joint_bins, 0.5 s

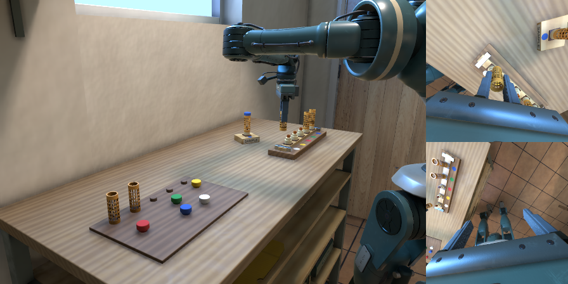R joints 115 35 -86 103 -65 103 -108, 399 -120 377, 0 0 -100, 0 -100 0, 110. L joints 88 61 -97 107 -94 81 -51, 434 288 131, 0 0 -100, 99 -14 0, 24. Torso joints 479. Base. Camera -690 648 392, 95 -9 -29, -10 -100 0

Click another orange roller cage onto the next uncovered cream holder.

128 128 128 128 128 128 128 255 126 60 135 69 132 133 129 50 128 128 128 128
